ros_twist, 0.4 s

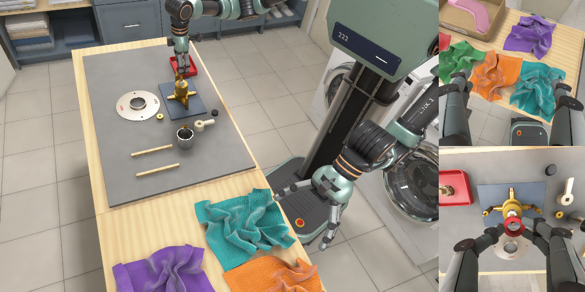R 459 -483 180, 0 0 -100, 30 96 0, 25, tips 0 -19 145, 12 23 147, -12 23 147. L 603 239 269, 58 0 -82, 0 -100 0, 126, tips 0 75 145, 12 -74 147, -12 -74 147. Base. Camera 994 346 933, -43 -46 -78, -78 62 7

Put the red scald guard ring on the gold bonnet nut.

right_twist: {linear: {x: -0.005, y: -0.004, z: -0.013}, angular: {x: 0.00, y: 0.00, z: 0.00}}
right_gripper: {position: 0.010}
right_thumb: {thumb_x: 0.000, thumb_y: 0.000, thumb_z: 0.000}
right_index: {index_x: 0.000, index_y: 0.000, index_z: 0.000}
right_middle: {middle_x: 0.000, middle_y: 0.000, middle_z: 0.000}
left_twist: {linear: {x: 0.000, y: 0.000, z: 0.000}, angular: {x: 0.00, y: 0.00, z: 0.00}}
left_gripper: {position: 0.126}
left_thumb: {thumb_x: 0.000, thumb_y: 0.000, thumb_z: 0.000}
left_index: {index_x: 0.000, index_y: 0.000, index_z: 0.000}
left_middle: {middle_x: 0.000, middle_y: 0.000, middle_z: 0.000}
cmd_vel: {linear: {x: 0.000, y: 0.000}, angular: {z: 0.000}}
